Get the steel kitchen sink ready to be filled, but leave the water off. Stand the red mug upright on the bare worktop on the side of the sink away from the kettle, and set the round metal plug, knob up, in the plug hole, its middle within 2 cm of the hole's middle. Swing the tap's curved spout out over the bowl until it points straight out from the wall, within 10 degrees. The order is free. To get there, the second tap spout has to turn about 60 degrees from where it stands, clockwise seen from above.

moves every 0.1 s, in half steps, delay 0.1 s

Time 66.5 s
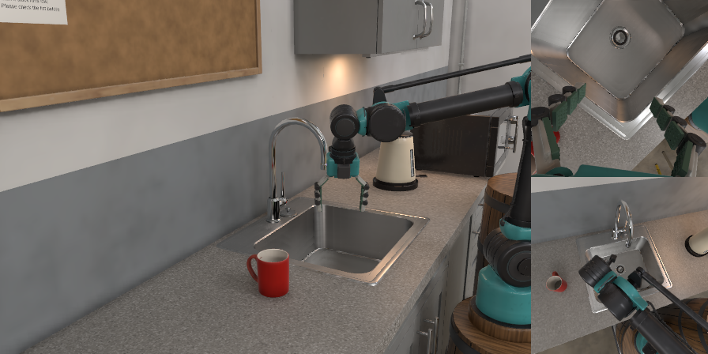C516 R548618576502599516599500487104

R545496559483530504500
R545494559481530506495
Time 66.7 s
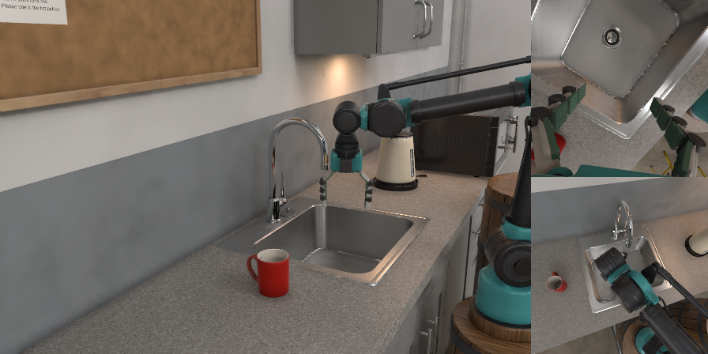C516 R551618581502599510598500479104

R543494558481530506500
R543496558482532507488
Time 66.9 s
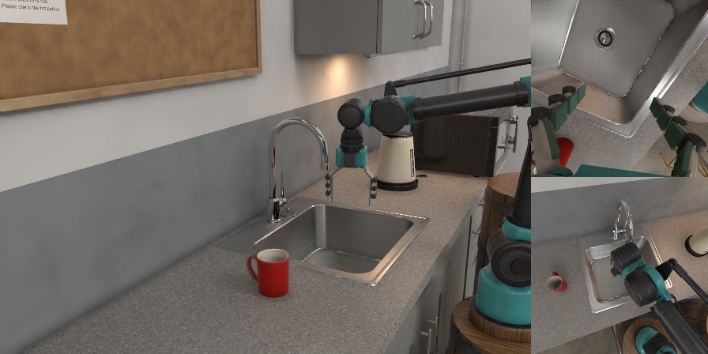C516 R556618587500600502595500467104

R543496560484532509500
R542496562484530509481
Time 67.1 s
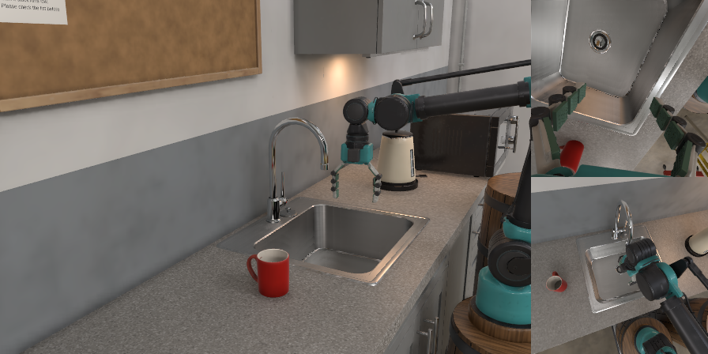C516 R562618595496600493588501453096

R536496564484530509500
R531496565485530510492
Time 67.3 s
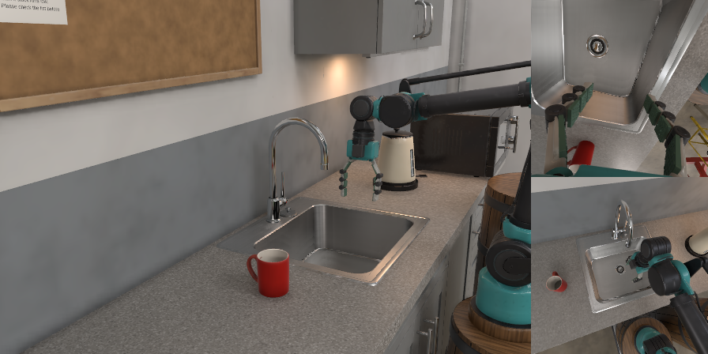C516 R565618601493599489584500446085

R526498567486530512500
R520500570488530513491
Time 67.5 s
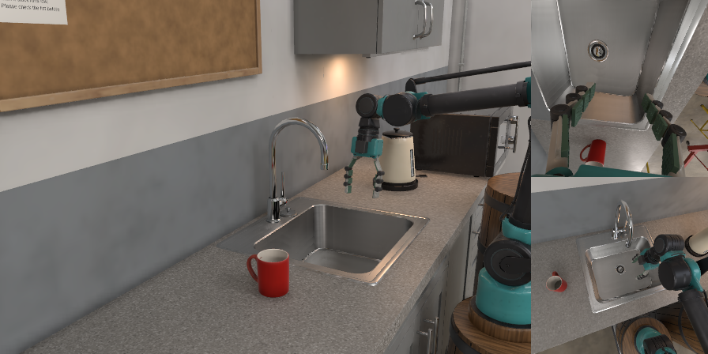C516 R568617610485597483575500434078

R511500572488530513500
R503500571489530515491
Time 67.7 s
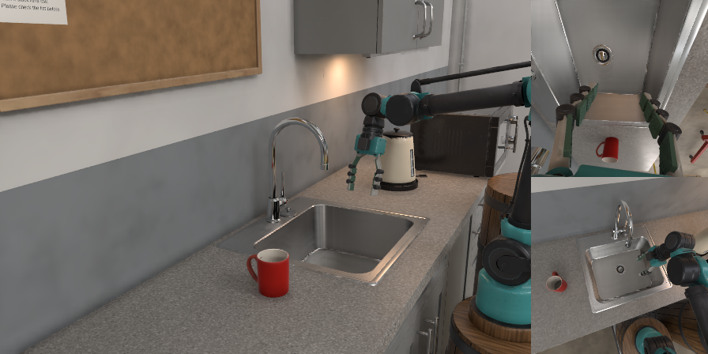C516 R569618616479596480569500428071

R491500573489532515500
R481502574490532516489
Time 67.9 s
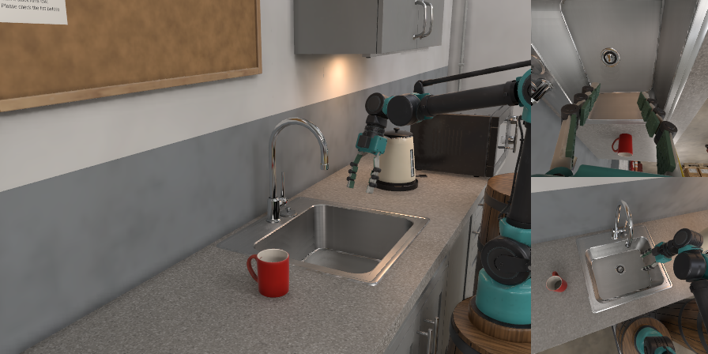C516 R569618624471593478560500420064

R467504578491530518500
R452506580491528518486
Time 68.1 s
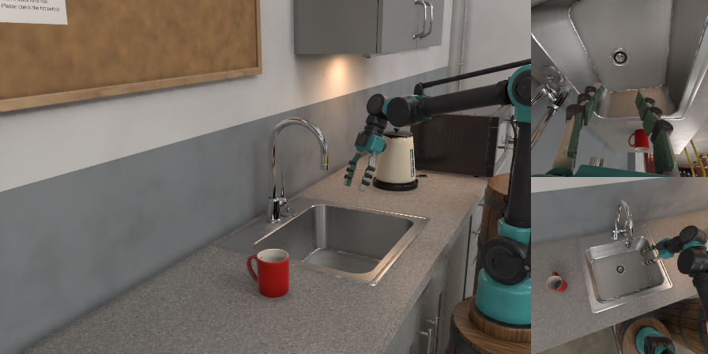C516 R564619634461590479548500412054

R437508577493526516500
R426508573496522514491
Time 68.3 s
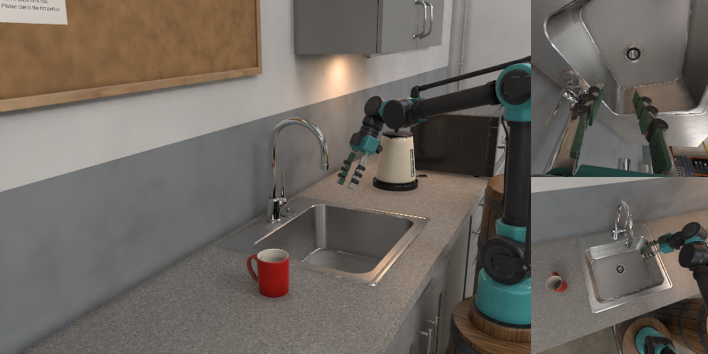C516 R560619641455587479541499409045

R419510566498518510500
R414510560498512507500
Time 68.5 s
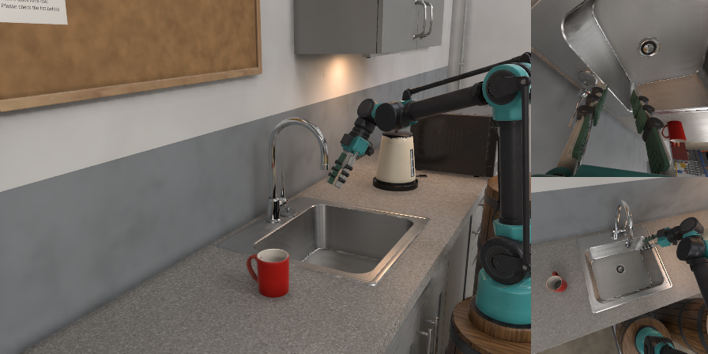C516 R548621651449584482533499405040

R412512556501506504500
R413516552
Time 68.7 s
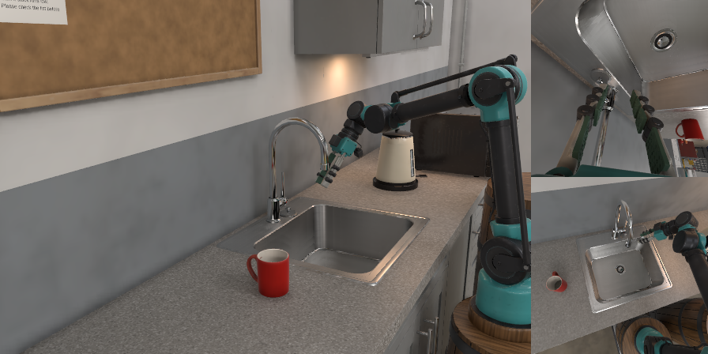C516 R539623657448583483530499405040

R420528536
R433538520
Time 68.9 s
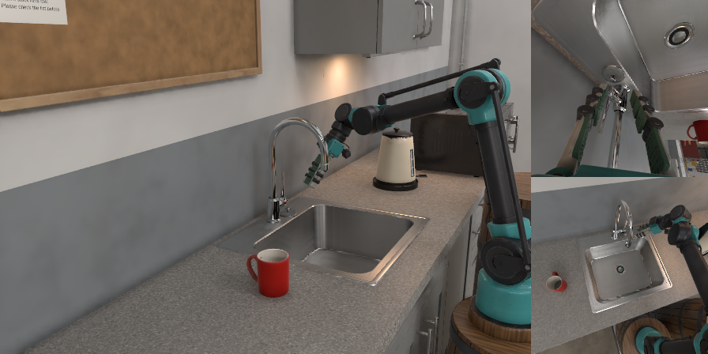C516 R530626662447583483530499405040

R455536506
R477524498
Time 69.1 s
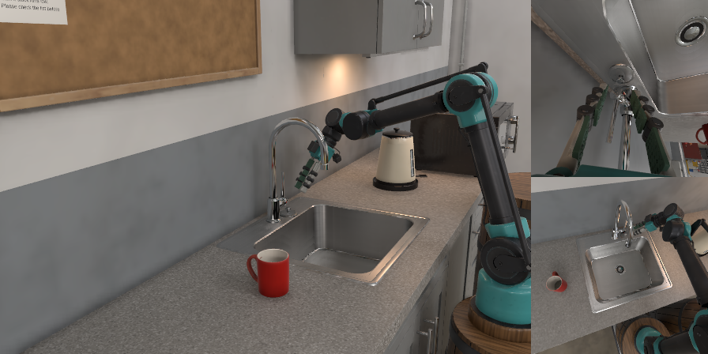C516 R524631663447583483530500405040

R492510496
hold
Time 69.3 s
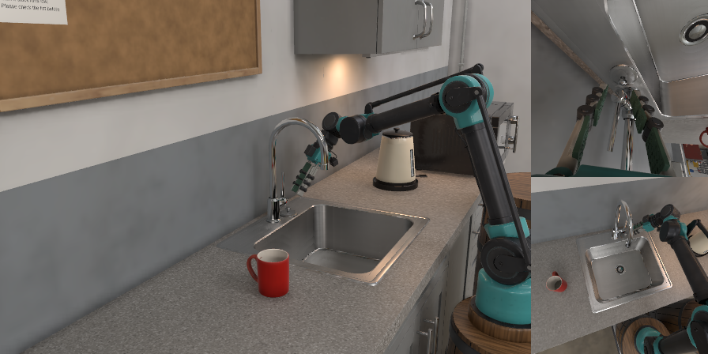C516 R523632663447583483530500405040

hold
hold
R496508495
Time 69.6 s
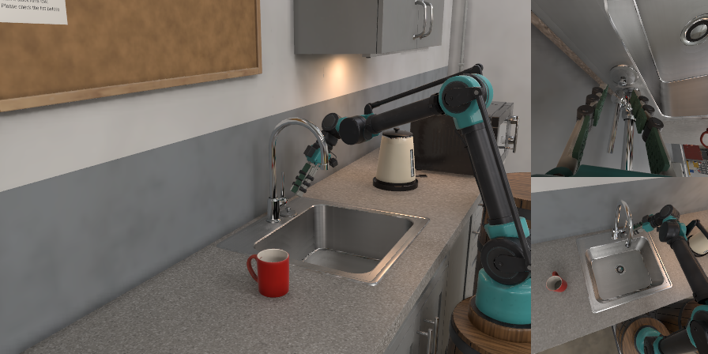C516 R523632663447583483530500405040

R491520489
R481534484498502501500
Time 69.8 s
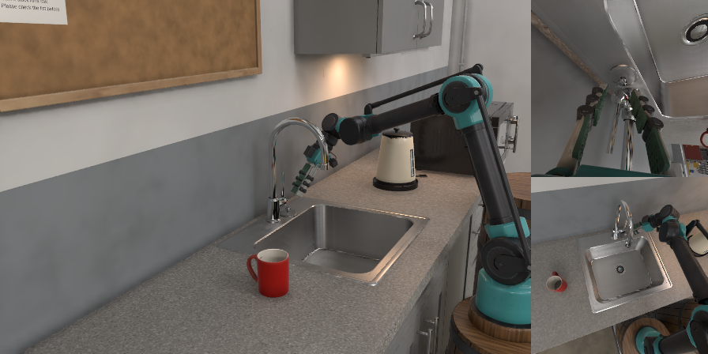C516 R522634662447583483530500405040

R476544484
R478538487
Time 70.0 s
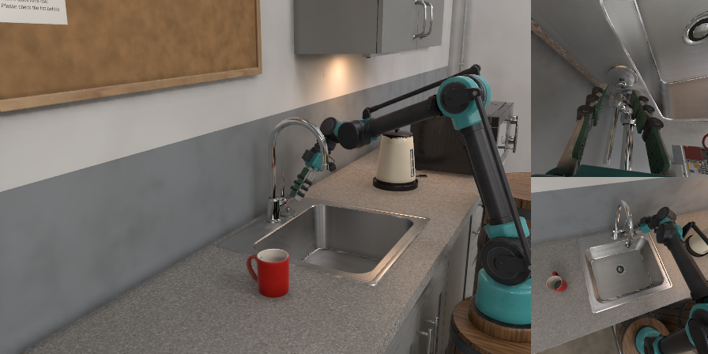C516 R519639660446583483529500404040

R484526493
R490518495
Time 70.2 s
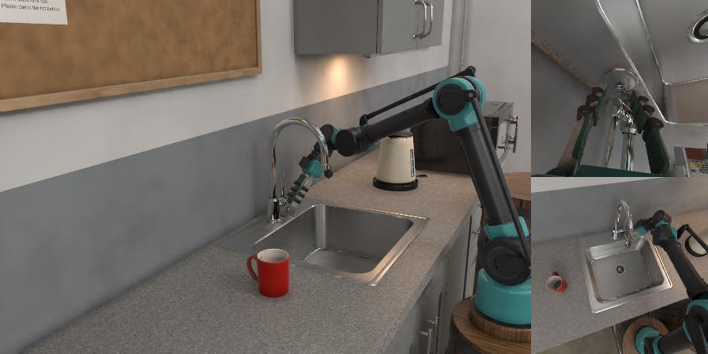C516 R517642659446583483529500404040

R493512498
R497504500
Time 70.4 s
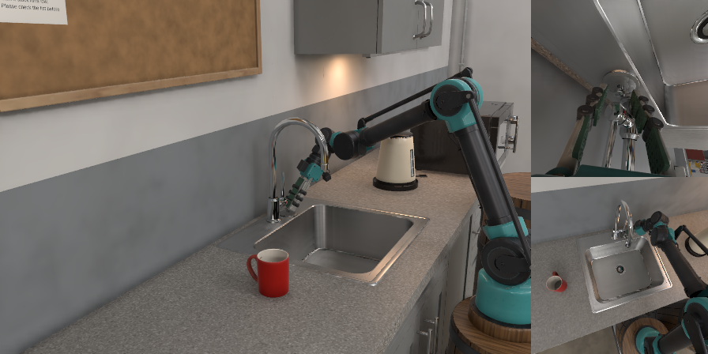C516 R516645659447583483529500404040

hold
R502498499501500502469
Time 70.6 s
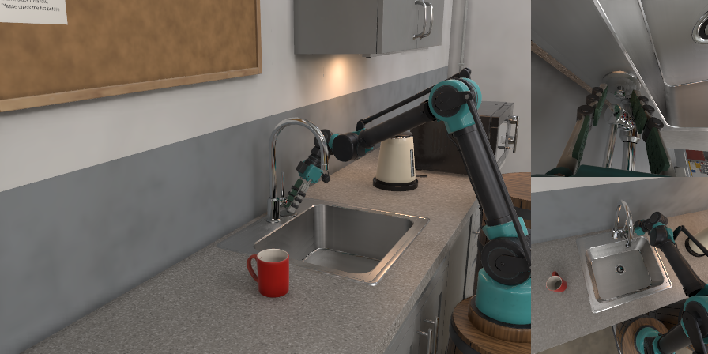C516 R515645659447583483529500404040

hold
hold
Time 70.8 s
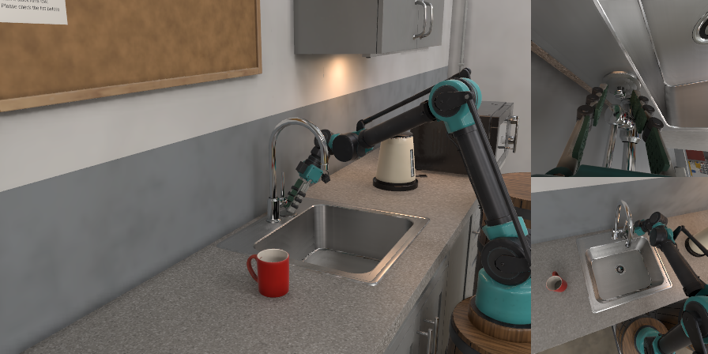C516 R515646659446583484529500404040

hold
hold
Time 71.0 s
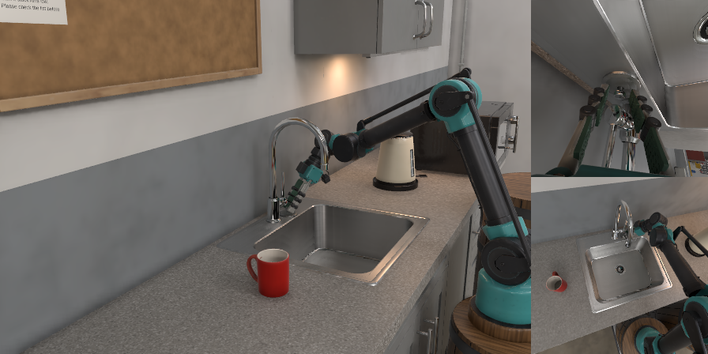C516 R515646658446583484529500404031

hold
R504496499
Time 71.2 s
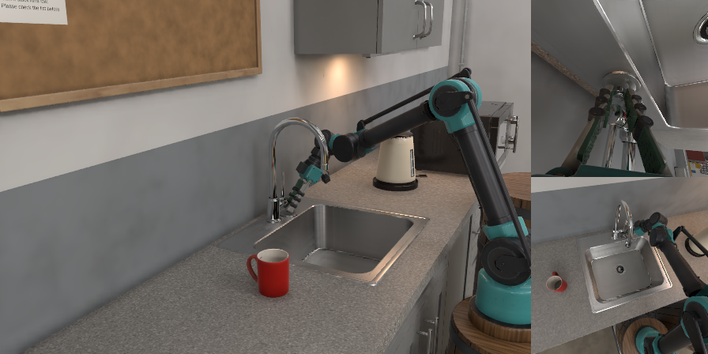C516 R515646659446583484529500404019

R510492502
R519486504
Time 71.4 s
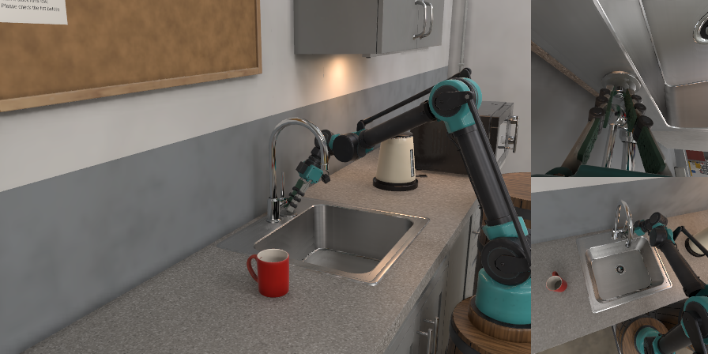C516 R515645658446583484529500404019

R531482508
R536480509
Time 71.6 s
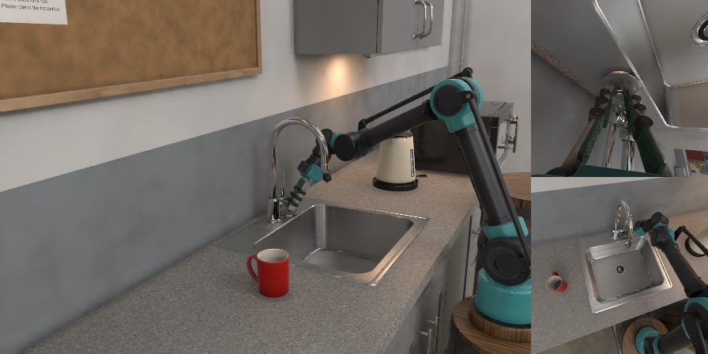C516 R517644659446583484529500404019

R532482507
R524488506
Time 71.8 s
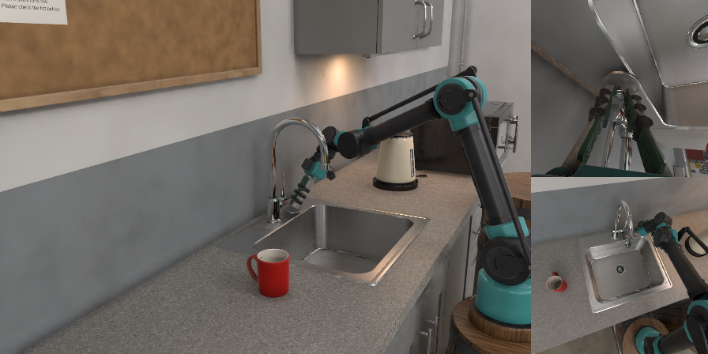C516 R521643660446583484529500404019

R514492504
hold
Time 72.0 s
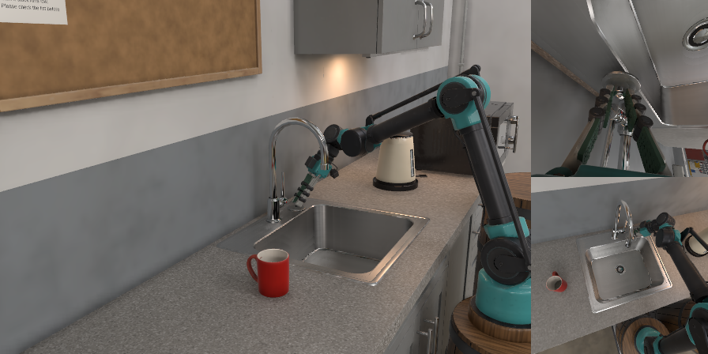C516 R523641661446583484529500404019

hold
hold
